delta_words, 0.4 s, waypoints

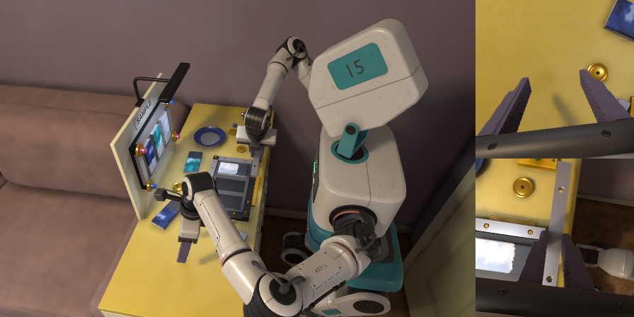R 68 803 859, 6 92 39, 99 0 -16, 21. L -157 801 478, -25 97 -1, -2 0 100, 75. Base. Camera 884, 0 69 72, 100 0 0

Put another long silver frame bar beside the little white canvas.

R left 19 down 2 near 90 tipaway 1 ccw 1 close 21 L down 1 tipaway 0 B500500500
